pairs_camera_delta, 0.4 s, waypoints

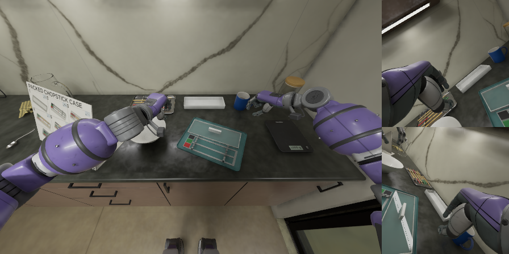R 283 -76 591, -22 42 88, -60 -77 22, 12, tips 15 28 124, 16 65 125, 6 43 75, -10 40 66. L -99 -62 519, 13 22 97, -22 96 -19, 27, tips 15 -25 124, 21 -68 125, 4 -68 125, -12 -69 122. Base. Head 0 49. Camera 732, 0 -66 -75

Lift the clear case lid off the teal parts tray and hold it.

R: position x=+0 y=+0 z=+0 rotation rx=+0.0 ry=-0.1 rz=+0.0 grip=+1 thumb thumb_x=+0 thumb_y=+0 thumb_z=+0 index index_x=+0 index_y=+0 index_z=+0 middle middle_x=+0 middle_y=+0 middle_z=+0 ring ring_x=+0 ring_y=+0 ring_z=-1 | L: position x=+134 y=+7 z=+57 rotation rx=-16.0 ry=-0.7 rz=+6.9 grip=+1 thumb thumb_x=+0 thumb_y=+0 thumb_z=+0 index index_x=+0 index_y=+0 index_z=+0 middle middle_x=+0 middle_y=+0 middle_z=+0 | base forward=+0 left=+0 turn_left=+0.0
